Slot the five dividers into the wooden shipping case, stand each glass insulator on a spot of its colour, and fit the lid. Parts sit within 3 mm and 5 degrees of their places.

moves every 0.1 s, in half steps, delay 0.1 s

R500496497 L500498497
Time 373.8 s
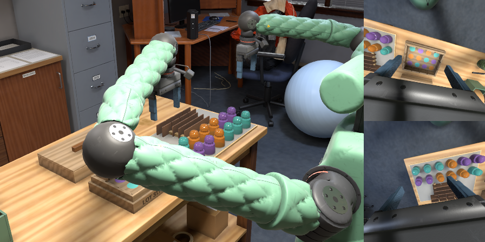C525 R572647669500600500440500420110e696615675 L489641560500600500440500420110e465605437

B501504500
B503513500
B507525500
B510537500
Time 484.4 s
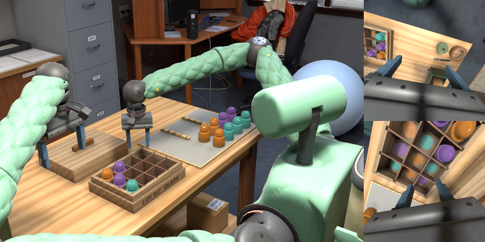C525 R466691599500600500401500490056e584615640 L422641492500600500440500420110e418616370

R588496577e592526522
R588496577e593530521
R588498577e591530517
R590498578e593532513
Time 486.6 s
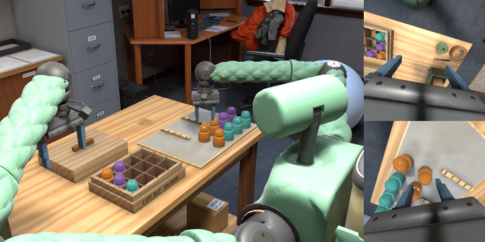C525 R527694654500600500401500490056e654641641 L422641493500600500440500420110e418616370

R497494494
hold
R500496496
hold
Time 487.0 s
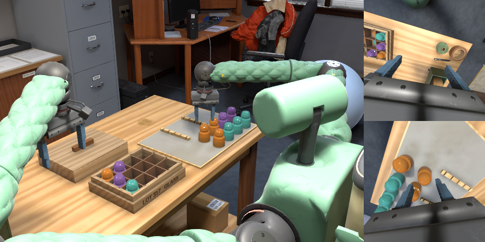C525 R527693653500600500401500490056e653641641 L422641493500600500440500420110e418616370

hold
R499508497
R499520497
R499530497
R501532498
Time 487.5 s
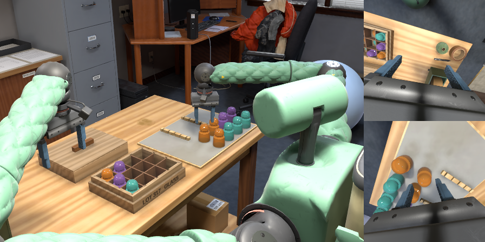C525 R527697653500600500401500490056e653642642 L422641493500600500440500420110e418616370

R502526496
R502516496500500500460e489496503
R499506497500500500460
R499502497500500500460
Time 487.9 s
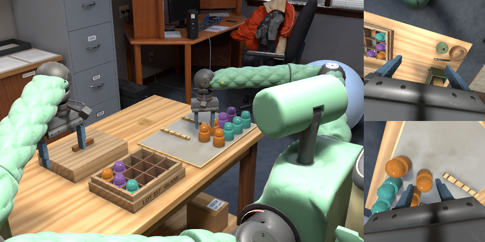C525 R527702653500600500401500490043e653642642 L422641493500600500440500420110e418616370

R502500496500500500490
R502500496500500500490
R501500498500500500490
hold
hold
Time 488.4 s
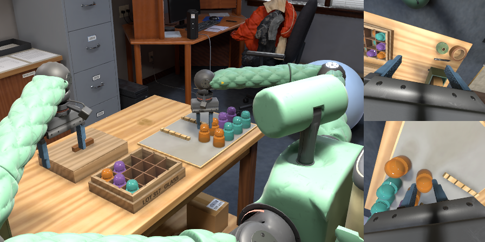C525 R527702653500600500401500490040e653642642 L422641493500600500440500420110e418616370

hold
R502480496
R500456496
R498420495
R497398489e482466499
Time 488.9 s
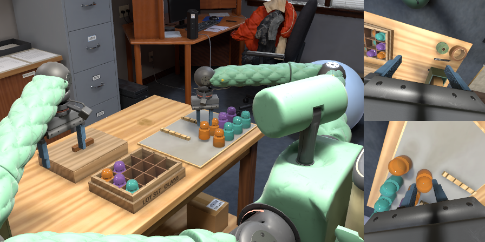C525 R527695653500600500401500490040e653641642 L422641493500600500440500420110e418616370

R485394474e472456501
R472414451e460452503
R456442426e444454506
R443462411e434454508
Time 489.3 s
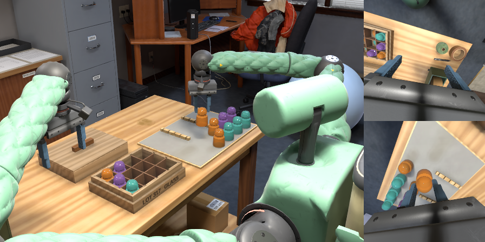C525 R521678644500600500401500490040e647633642 L422641493500600500440500420110e418616370

R439482402e426456508
R438490396e419454507
R439496397e418458506
R439496397e412458503
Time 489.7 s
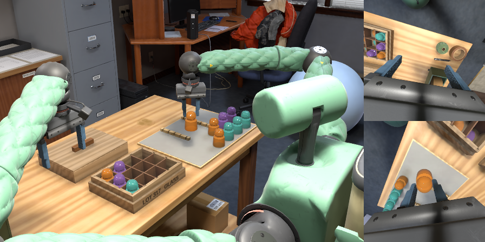C525 R510676627500600500401500490040e637626642 L422641493500600500440500420110e418616370

R438498396e407458500
R438496396e402458497
R438496396e397458493
R438496399e395462489
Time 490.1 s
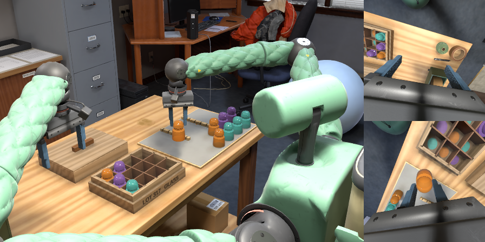C525 R495676603500600500401500490040e616615642 L422641493500600500440500420110e418616370

R438498399e393462484
R437496398e391462480
R438496399e390466477
R438496399e388470472
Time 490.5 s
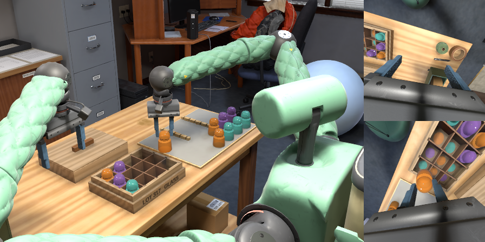C525 R482676583500600500401501490040e595606638 L422641492500600500440500420110e418616370

R440500400e388474467
R441506403e389480466
R452518420e404490471
R466530441e423504479
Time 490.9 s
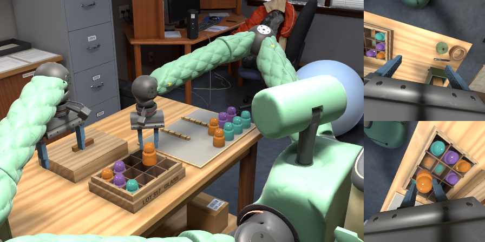C525 R471677565501600501401501490040e579601632 L422641492500600500440500420110e418616370

R482534470e450514491
R495530488
R500516500
R502502501
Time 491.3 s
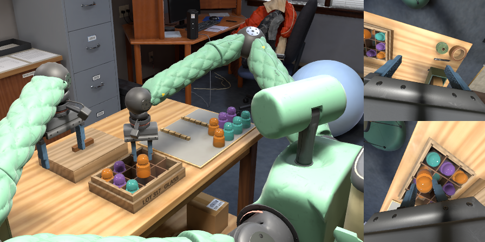C525 R467685559500600500401500490040e569602630 L422641493500600500440500420110e418616370

hold
hold
hold
hold
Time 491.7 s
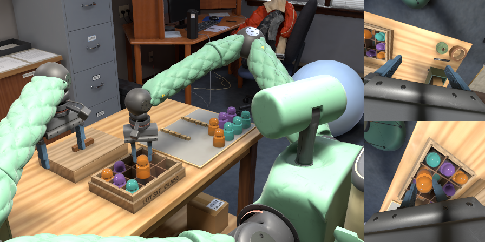C525 R467685559500600500401500490040e569602630 L422641492500600500440500420110e418616370

R505496503
R507498504
hold
hold
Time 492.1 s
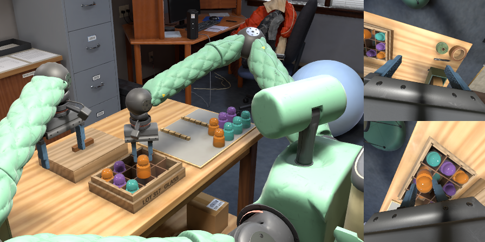C525 R468685560500600500401500490040e569602630 L422641492500600500440500420110e418616370

hold
R503508499
R503518499
R504526500
R504528502
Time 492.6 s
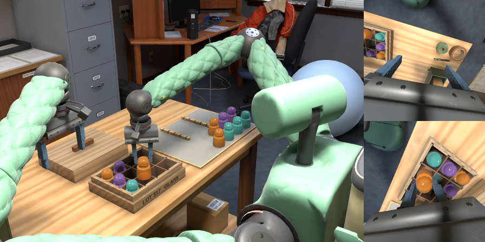C525 R468688559500600500401500490040e568604631 L422641492500600500440500420110e418616370

R504536502e482518504
R503542499e478520502
R503544499e478524504
R504542500e479528505
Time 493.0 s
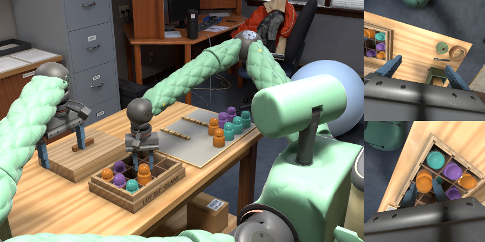C525 R468695560500600500401500490040e567606631 L422641492500600500440500420110e418616370

R504530502e482524504
R502516501e486516501
R502504501
hold
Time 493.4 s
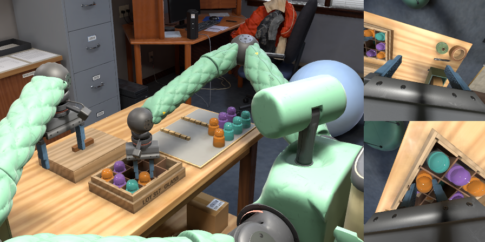C525 R468702560500600500401500490040e565609632 L422641492500600500440500420110e418616370

hold
hold
R502496501
hold
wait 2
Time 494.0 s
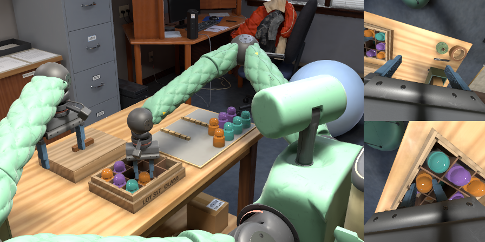C525 R468702560500600500401500490040e565609632 L422641492500600500440500420110e418616370

R503498499500500500516
hold
hold
hold
hold
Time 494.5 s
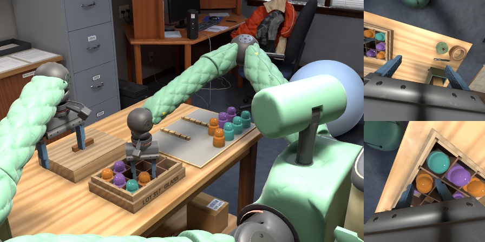C525 R468702560500600500401500490056e564609632 L422641492500600500440500420110e418616370

R504484502
R504466500
R514452512
R527450526
R548458551e567498520
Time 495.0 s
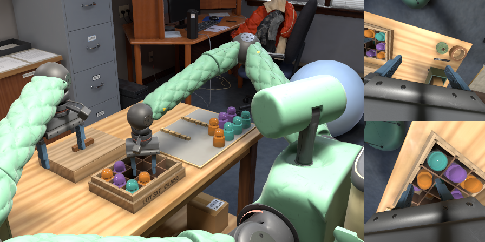C525 R469696561500600500401500490056e570607633 L422641492500600500440500420110e418616370

R567472570e591506528
R578484583e604524535
R581494586e605532533
R579496585e603534528
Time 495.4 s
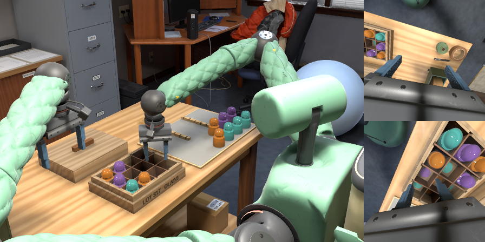C525 R482691576500600500401500490056e592610639 L422641492500600500440500420110e418616370

R577496585e603538524
R579498585e603544519
R579498585e606542514
R579498585e602546509
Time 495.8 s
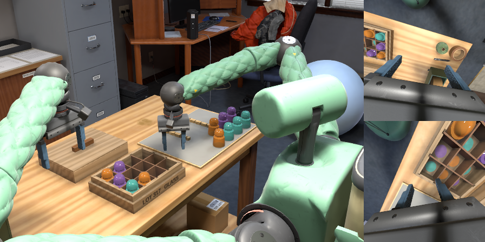C525 R498691593500600500401500489056e617618643 L422641492500600500440500420110e418616370

R578498583e597546505
R577498585e598548500
R579496585e598550496
R579498585e592554493
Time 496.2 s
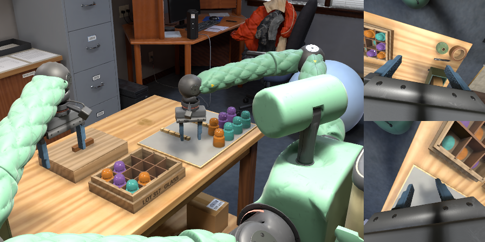C525 R512691609500600500401500490056e634626643 L422641493500600500440500420110e418616370

R575496584e583552490
R575498584e580550486
R576498582
R571502574
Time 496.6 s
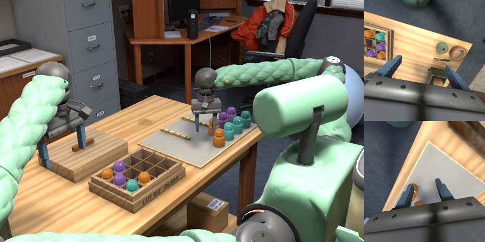C525 R530691629500600500401500490056e658641639 L422641493500600500440500420110e418616370

R559504563
R542508545
R525510525
R512506511
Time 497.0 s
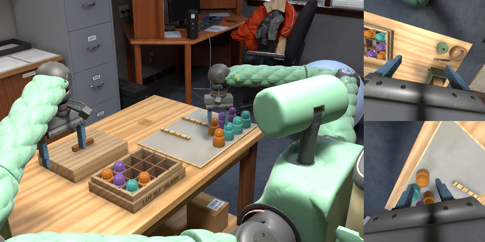C525 R541693641500600500401500489056e667649637 L423641493500600500440500420110e418616370

hold
hold
hold
hold
hold
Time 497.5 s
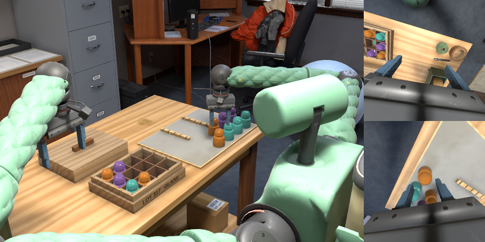C525 R542694642500600500401500490056e668649636 L422641493500600500440500420110e418616370

R498496495
R497496494
hold
hold
hold
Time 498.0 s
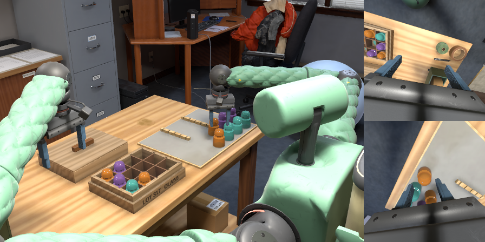C525 R542694641500600500401500490056e667649637 L422641493500600500440500420110e418616370

R502508496
R500520496
R499532497
R501532498
R501528498e494498503
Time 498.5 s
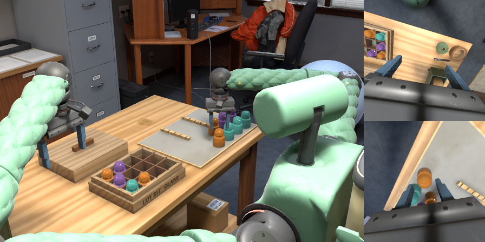C525 R541699641500600500401500490056e668650637 L422641493500600500440500420110e418616370

R502516496502500501460e495490502
R499506497502500501460e494494503
R502500496500500500460e494496503
R501500498500500500460
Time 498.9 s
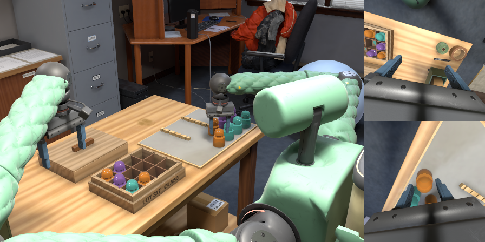C525 R541702641500600501401500490052e668650636 L422641493500600500440500420110e418616370

R501498498500500500490
R501498498500500500490
R501498498500500500490
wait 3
R499478497
R499454497
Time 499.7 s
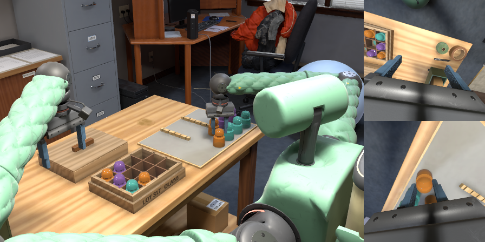C525 R542702641500600500401500490040e668650636 L422641493500600500440500420110e418616370

R498420495
R496400491
R479398480e463450510
R459414467
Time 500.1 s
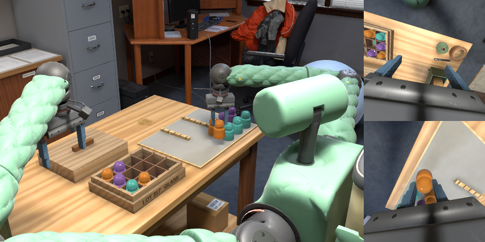C525 R541690641500600500401500490040e667648637 L422641493500600500440500420110e418616370

R435440447
R418464433
R411482425e399428519
R411490425e398428513
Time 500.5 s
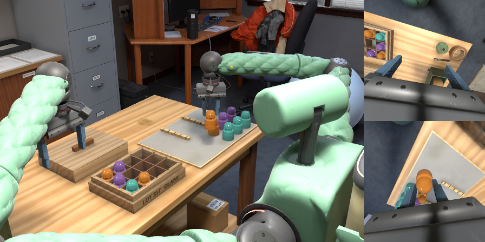C525 R527677630500600500401500490040e650632641 L422641493500600500440500420110e418616370

R409494424e390434511
R407496423e384442508
R409496424e383444503
R411496425e383450499
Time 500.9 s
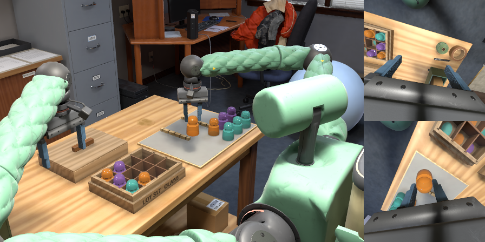C525 R508676615501600500401501490040e629619642 L422641493500600500440500420110e418616370

R408496426e378454496
R410498427e378460491
R410496427e376462486
R410496427e376468481
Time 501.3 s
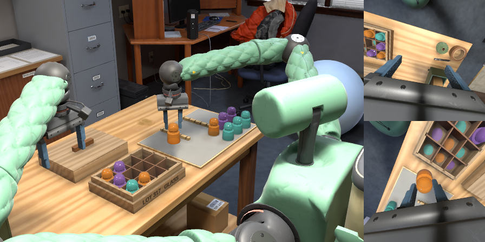C525 R489676600501600500401501490040e605610640 L422641493500600500440500420110e418616370

R410500427e376474477
R413504429e380480474
R429518442e398494479
R446532457e417506485
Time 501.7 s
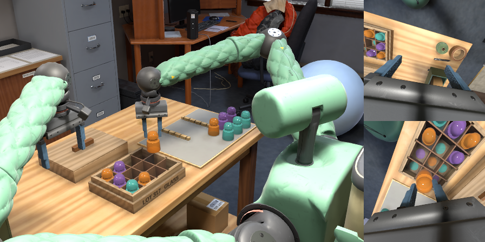C525 R473677587501600500401501490040e588605636 L422641492500600500440500420110e418616370

R471536478e446516494
R490530493e470518500
R502514501e485512503
hold
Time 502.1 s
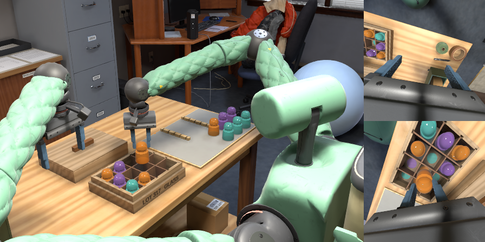C525 R465685581500600500401500490040e578606634 L422641493500600500440500420110e418616370

R503496499
hold
hold
hold
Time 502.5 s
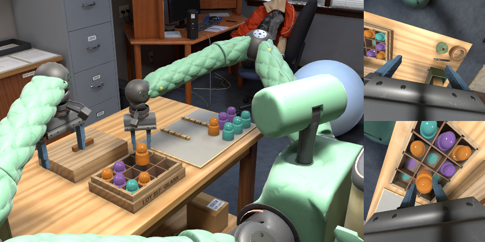C525 R465685581500600500401500490040e577606634 L422641492500600500440500420110e418616370

R505496503
R506496506
hold
hold
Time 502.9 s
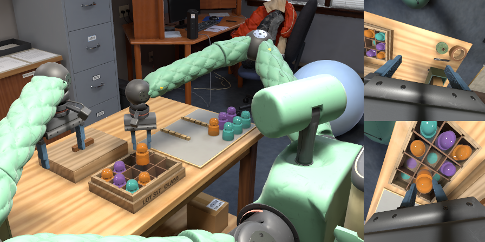C525 R465685581500600500401500490040e578606635 L422641492500600500440500420110e418616370

hold
R503508499
R503520499
R503526499
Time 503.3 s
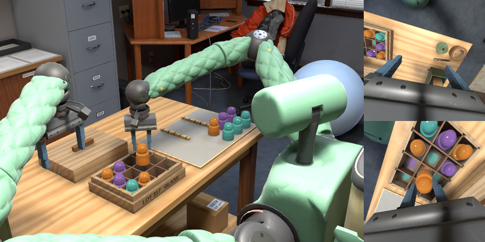C525 R465687581500600500401500490040e577607635 L422641492500600500440500420110e418616370

R504528500
R504534500
R504542502e480522503
R502546501e478522502
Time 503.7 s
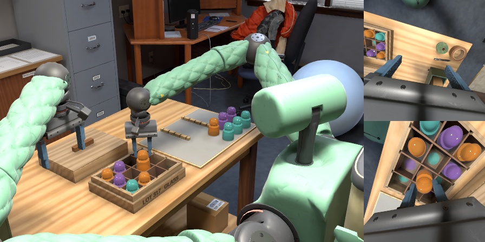C525 R466694581500600500401500490040e577610636 L422641492500600500440500420110e418616370

R502542501e480522503
R503530499
R503516499
R504506500
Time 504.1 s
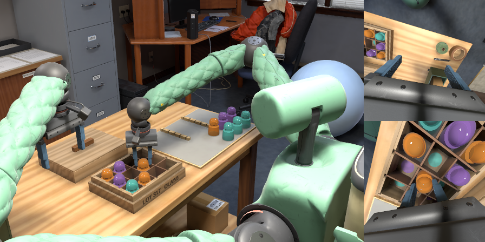C525 R465702581500600500401500490040e574613637 L422641492500600500440500420110e418616370

hold
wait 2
R502496501500500500500
hold
hold
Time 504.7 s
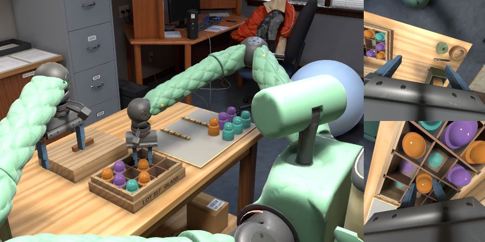C525 R465702581500600500401500490040e574613637 L422641492500600500440500420110e418616370

hold
R503498499500500500516
hold
hold
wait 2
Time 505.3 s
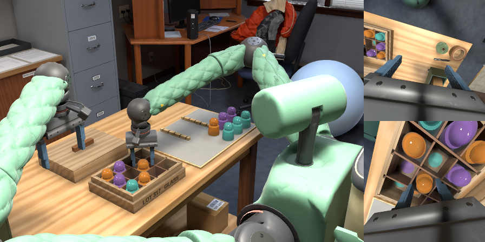C525 R465703581500600500401500490056e574613637 L422641492500600500440500420110e418616370

R504482502
R505466503
R513450514
R528448529
R548456555e562502515
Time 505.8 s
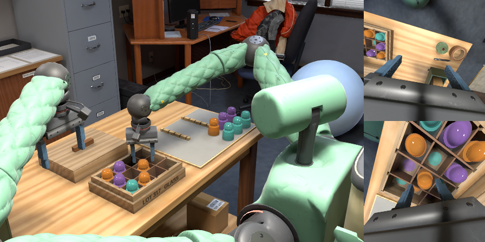C525 R467696583500600500401500490056e580611637 L422641492500600500440500420110e418616370

R566470576e583510519
R577484589e594520523
R581492591e595530521
R581498591e594534519
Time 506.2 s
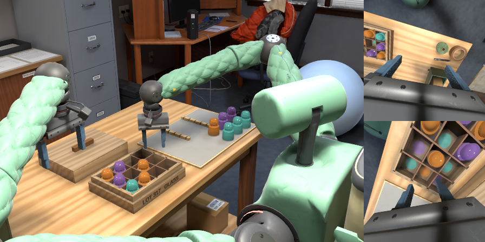C525 R480691598500600500401500489056e600614642 L422641492500600500440500420110e418616370

R579498590e592538515
R577496589e589536511
R579498590e587538508
R575498588e581540505
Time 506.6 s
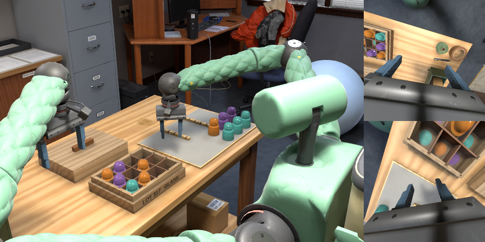C525 R496691617500600500401500490056e622622644 L422641493500600500440500420110e418616370

R577496589e579540501
R577496589e576540498
R577496589e571538495
R575498588e565538494
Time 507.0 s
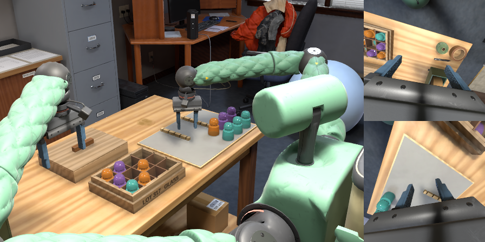C525 R511691635500600500401500490056e640631643 L422641493500600500440500420110e418616370

R577496589e561538492
R577498589e558536490
R575498585
R569500578
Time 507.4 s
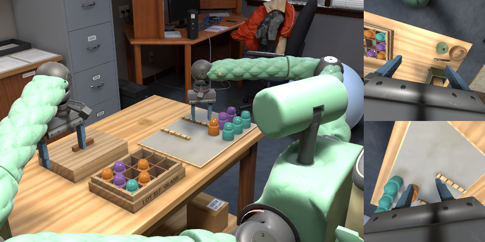C525 R527691654500600500401500490056e655639640 L423641493500600500440500420110e418616370

R561506569
R542510548
R525510529
R510504510
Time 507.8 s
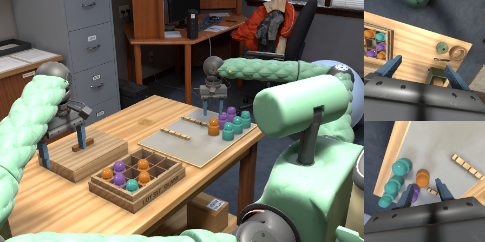C525 R538693667500600500401500490056e662645639 L423641493500600500440500420110e418616370

R504500500
hold
hold
R501496498
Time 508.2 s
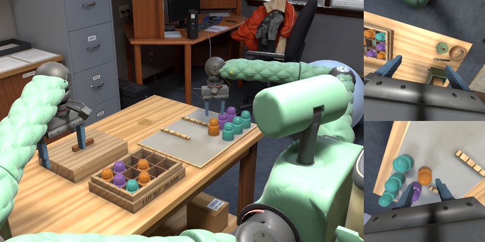C525 R539694668500600500401500490056e662646639 L422641493500600500440500420110e418616370

hold
R499496497
R498494495
R498494495
hold
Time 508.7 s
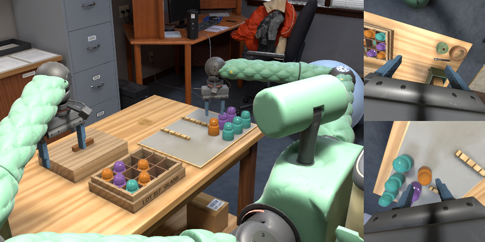C525 R539694668500600500401500490056e662646639 L422641493500600500440500420110e418616370

hold
R499498497
R499508497
R500520496
R500530496
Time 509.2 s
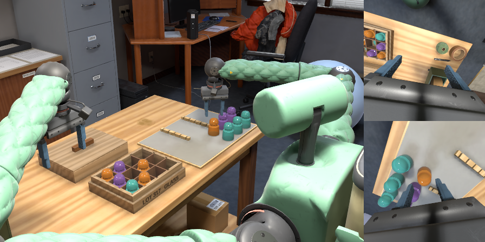C525 R538696668500600500401500490056e662646639 L422641493500600500440500420110e418616370

R499534497
R501526498
R501516498500500500460
R502506496500500500460
